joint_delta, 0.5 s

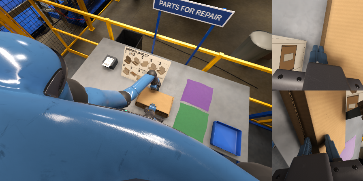R joints -60 -17 101 -34 -67 -22, 335 -3 117, 60 1 -80, 80 1 60, 36. L joints -15 19 58 22 -71 -80, 518 11 75, 1 -38 -93, -100 -1 -1, 2. Torso joints 840. Base. Camera 84 24 962, 36 17 -92, 42 -91 0

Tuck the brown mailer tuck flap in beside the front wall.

R540514511598459421522 L499499497501496499504 B500500500
